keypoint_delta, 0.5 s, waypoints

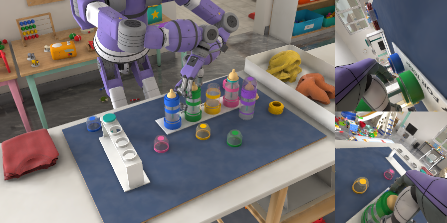R 72 702 1102, 1 100 0, -64 1 -76, 50, tips 16 13 124, 24 78 125, 6 79 125, -10 43 56. L 68 768 1111, 45 28 -85, 88 -1 47, 51, tips 15 -13 124, 23 -79 125, 6 -80 125, -10 -43 56. Base. Camera 841, -2 58 81, 100 4 0

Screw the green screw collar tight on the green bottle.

R500497501497501495502501502t500499500i500501500m500501500r500499500 L500501500487500494514499508t504473494i499513498m499513497r500501501 B500500500
